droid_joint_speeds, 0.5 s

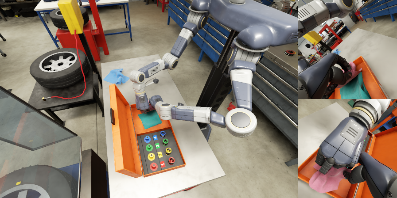R joints -28 51 -5 46 23 -87 -57, 506 102 97, -4 -27 -96, 0 96 -27, 1, tips 16 41 123, 24 56 124, 6 57 124, -11 43 56, -22 42 51. L joints 55 69 -113 85 -51 44 91, 430 102 97, 4 -27 -96, 0 96 -27, 2, tips 17 -41 123, 23 -59 125, 6 -57 124, -10 -43 56, -22 -41 51. Torso joints 678. Base. Camera 607 607 817, -15 -62 -77, -97 25 -1

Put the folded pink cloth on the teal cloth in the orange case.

[-0.13, 0.19, -0.04, -0.44, -0.05, 0.21, 0.06, 1.00, 0.000, 0.000, 0.000, 0.000, 0.000, 0.000, 0.000, 0.000, 0.000, 0.000, 0.000, 0.000, 0.000, 0.000, 0.000, 0.16, -0.16, 0.03, -0.19, 0.09, 0.22, -0.33, 1.00, 0.000, 0.000, 0.000, 0.000, 0.000, 0.000, 0.000, 0.000, 0.000, 0.000, 0.000, 0.000, 0.000, 0.000, 0.000, 0.001, 0.000, 0.000, 0.000]
